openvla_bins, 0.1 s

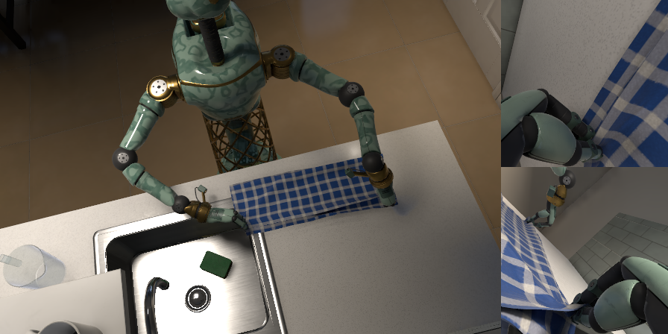R -20 175 1303, 68 46 58, 67 -7 -73, 0, tips 9 38 104, 18 38 104, 2 43 108. L 418 86 1292, 39 2 92, -33 -93 16, 0, tips 12 -33 105, 18 -41 105, 4 -39 106. Camera 2182, -11 -41 -91

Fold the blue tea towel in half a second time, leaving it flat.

128 128 128 128 128 128 0 128 128 128 128 128 128 128 128 128 128 128 128 128 128 128 0 128 128 128 128 128 128 128 128 128
